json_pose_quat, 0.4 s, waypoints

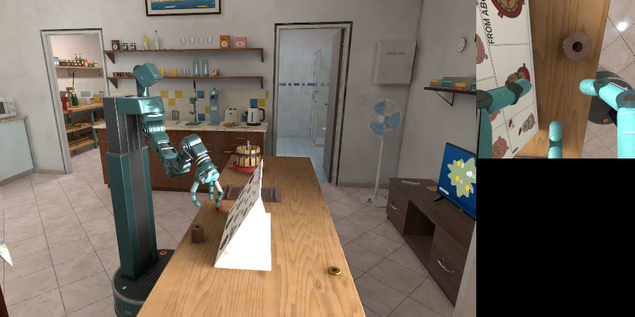R 584 -335 140, 4 -2 -100, -97 24 -5, 71, tips 0 -44 153, 38 22 152, -38 22 152. Base. Camera 1108 -1302 635, -36 89 -28, 93 38 0
{"arm": {"position": [0.584, -0.335, 0.140], "rotation": [0.011, -0.618, 0.786, -0.020], "gripper": 0.071, "thumb": [0.000, -0.044, 0.153], "index": [0.038, 0.022, 0.152], "middle": [-0.038, 0.022, 0.152]}, "base": [0.000, 0.000, 0.000]}

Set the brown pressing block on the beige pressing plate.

{"arm": {"position": [0.568, -0.408, 0.080], "rotation": [0.000, -0.579, 0.815, 0.000], "gripper": 0.072}}
